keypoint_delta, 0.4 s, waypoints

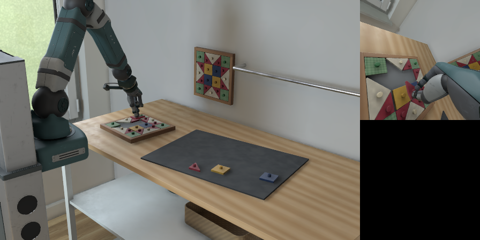R -186 627 1818, 13 99 -7, 29 3 96, 0, tips 15 36 124, 16 54 126, 7 43 68. Base. Camera 710, 0 34 94, 100 0 0

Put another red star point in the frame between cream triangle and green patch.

R432514547507500501501500503t501503499i500496499m500500500
